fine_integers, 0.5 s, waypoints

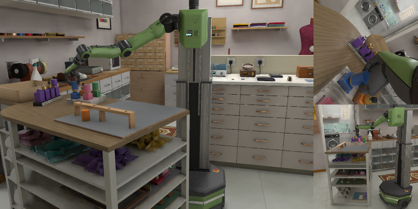R 397 -701 1011, -35 0 -94, 4 -100 -2, 33, tips 16 22 124, 23 71 126, 6 69 125, -10 43 55. Base. Camera 1892 133 1260, -95 -20 -24, -20 98 -2
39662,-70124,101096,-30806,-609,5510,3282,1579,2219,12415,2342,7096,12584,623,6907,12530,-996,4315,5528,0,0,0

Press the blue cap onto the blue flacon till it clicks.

39745,-70163,100040,-30819,-874,5540,1770,1782,3925,12010,2209,5998,12350,679,6273,12328,-994,4318,5521,0,0,0
